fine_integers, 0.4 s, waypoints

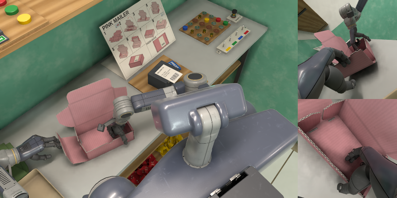R 437 7 31, -35 -4 -94, 93 13 -35, 67, tips 15 6 124, 23 87 125, 6 89 125, -10 41 67, -22 39 59. L 512 266 79, 1 -58 -82, -1 82 -58, 44, tips 15 -18 124, 24 -77 125, 6 -76 125, -10 -40 66, -21 -39 60. Base. Camera -184 289 1117, 52 -36 -78, -58 -81 -1
43655,744,3082,-18897,-21657,3903,6686,1475,600,12394,2346,8676,12531,632,8897,12484,-1033,4054,6664,-2184,3917,5919,51220,26646,7893,-179,29844,-9498,4364,1498,-1779,12424,2356,-7652,12518,586,-7634,12543,-961,-4041,6630,-2134,-3908,5966,0,0,0

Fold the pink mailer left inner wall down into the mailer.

43307,464,1285,-18629,-21254,4615,8447,1539,559,12400,2642,11180,12058,637,9884,12789,-1040,4057,6640,-2164,3914,5923,50964,19806,9098,1511,30083,-9968,4534,1503,-1722,12465,2356,-7696,12521,601,-7816,12601,-1006,-4047,6628,-2110,-3934,5898,6,-13,-3
